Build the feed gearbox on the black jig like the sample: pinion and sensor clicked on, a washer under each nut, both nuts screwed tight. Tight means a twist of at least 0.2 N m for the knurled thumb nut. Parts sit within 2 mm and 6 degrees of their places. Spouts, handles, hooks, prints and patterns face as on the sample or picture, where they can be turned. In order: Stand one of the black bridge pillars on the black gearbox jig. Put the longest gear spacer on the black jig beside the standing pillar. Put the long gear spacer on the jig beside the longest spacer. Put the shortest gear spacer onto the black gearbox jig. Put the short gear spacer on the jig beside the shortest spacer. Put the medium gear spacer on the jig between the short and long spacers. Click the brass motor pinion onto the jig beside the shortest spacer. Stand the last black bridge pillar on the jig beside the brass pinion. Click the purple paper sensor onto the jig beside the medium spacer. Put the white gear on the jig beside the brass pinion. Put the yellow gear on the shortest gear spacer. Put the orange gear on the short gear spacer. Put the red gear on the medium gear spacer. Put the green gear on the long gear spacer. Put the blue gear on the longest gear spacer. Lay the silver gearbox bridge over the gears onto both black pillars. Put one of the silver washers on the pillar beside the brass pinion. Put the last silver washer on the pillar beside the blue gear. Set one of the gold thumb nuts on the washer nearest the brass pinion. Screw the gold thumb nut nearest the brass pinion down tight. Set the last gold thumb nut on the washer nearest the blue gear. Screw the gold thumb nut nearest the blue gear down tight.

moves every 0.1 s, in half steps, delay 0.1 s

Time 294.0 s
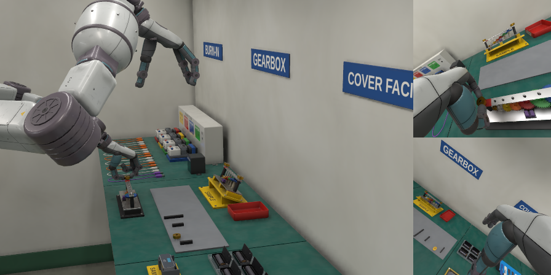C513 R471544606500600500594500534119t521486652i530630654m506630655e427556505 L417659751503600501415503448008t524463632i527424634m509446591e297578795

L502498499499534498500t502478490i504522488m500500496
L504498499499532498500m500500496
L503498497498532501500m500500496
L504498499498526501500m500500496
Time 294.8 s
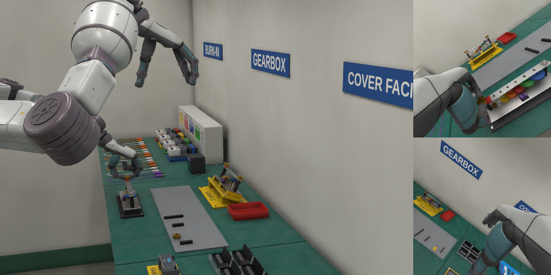C513 R471544606500600500594500534119t521486652i530630654m506630655e427556505 L417658752503600500402503481007t527462632i527424635m509446581e290574796

L503500497500510500500m500498498e501490502
L503500497500510500500
L503500497500510500500
L501500497500510500500
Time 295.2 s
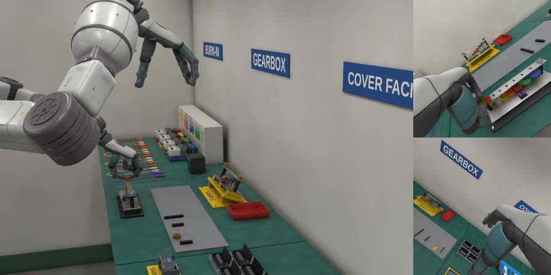C513 R471544606500600500594500534119t521486652i530630654m506630655e427556505 L417658752504600500401504488008t527462632i527424635m509444579e289572796

L501500497498510501500
L503500497499510503500
L503500497501510502500
L503500497500512500500
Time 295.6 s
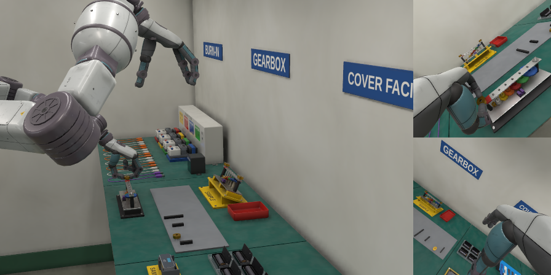C513 R471544606500600500594500534119t521486652i530630654m506630655e427556505 L417658752503600499400503494008t527462632i527424635m509444578e289572796

L503500497500518500500
L502500495501518502500
L500500496501514502500
L500500496500510500500
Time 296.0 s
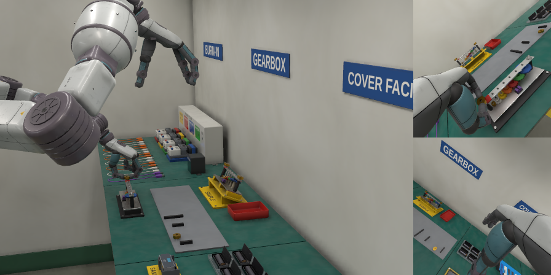C513 R471544606500600500594500534119t521486652i530630654m506630655e427556505 L417658752503600499400503504008t528462632i527424635m509444578e289572796

L500500496500508500500
L500500496498508501500t498478490
L500500496501508502500
L500500496501506502500
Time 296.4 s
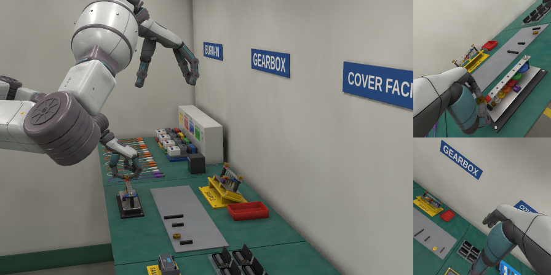C513 R471544606500600500594500534119t521486652i530630654m506630655e427556505 L417658752503600498400504509008t527462632i527424635m509444578e288571796

L500500496500504500500
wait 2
Lt498484493i503518491
L500498496t499494498i501507498
Lt500501500i500501500
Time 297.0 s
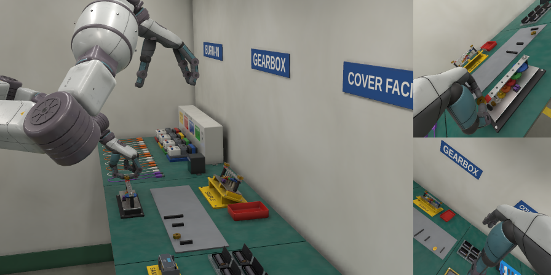C513 R471544606500600500594500534119t521486652i530630654m506630655e427556505 L417658752504600498401504510008t527462633i526424635m509444578e288571796

L500496496i500500499
L500490496i500500499
L502480495t500500499i500500499
L510468481t500503500i500498499
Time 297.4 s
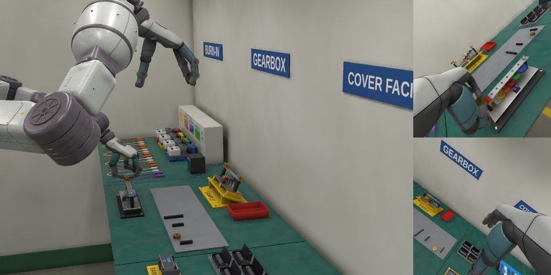C513 R471544606500600500594500534119t521486652i530630654m506630655e427556505 L417657751503600498401504511011t527464633i526422636m509444578e288571796

L520464462500502500500t499507500i499492500m500501504
L533472436t498507501i499492500m500500507
L545484416501504502500t497503500m500500507e575514499
L550498406t498500500m500500508e588518496
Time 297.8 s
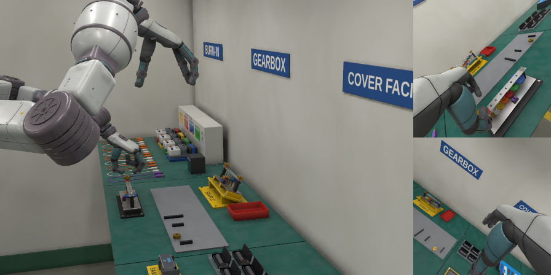C513 R471544606500600500594500534119t521486652i530630654m506630655e427556505 L422651743504600498401504512020t526470633i525416635m509445582e294572796

L550504406500504500500i500499500m500500506e591524491
L547508405m500501506e591530486
L549508404499504498500e592530482
L549510404499504498500e595532474
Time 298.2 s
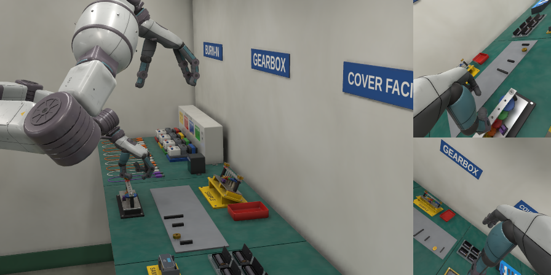C513 R471544606500600500594500534119t521486652i530630654m506630655e427556505 L432651723502600498401503515021t524470633i525414635m509445591e313577794

L549514404500504500500e596534470
L547518405498504501500e593534464
L549516404e592532460
L548518407499504498500e590532455
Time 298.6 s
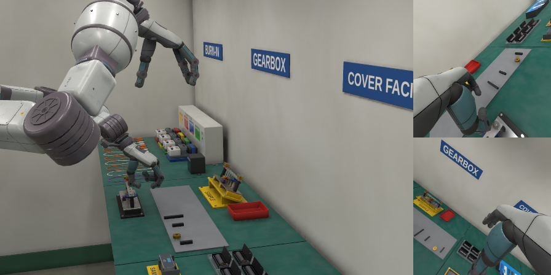C513 R471544606500600500594500534119t521486652i530630654m506630655e427555505 L443654702502600497402503518021t524470633i525413635m509446593e334584788

L547518405e588532451
L548516407499504498500e586530446
L547518405e583530442
L548520407500504500500e579530438
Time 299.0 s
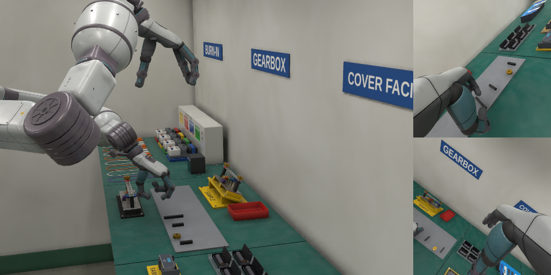C513 R471544606500600500594500534119t521486652i530630654m506630655e427555505 L453658682502600497402503520021t524470633i525413635m509446593e354590777

L547518405499504498500e577528434
L548518407499504498500e572524432
L545518410e568524431
L540512420499502498500e555520438
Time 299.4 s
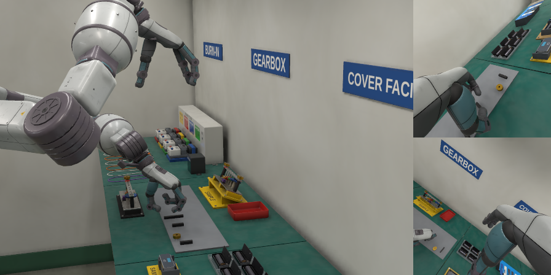C513 R471544606500600500594500534119t521486652i530630654m506630655e427556505 L464662662502600497403503523021t524470633i525413635m509446593e371596763

L531512435499502498500e542516447
L523506455499502498500
L515504471
L506504487
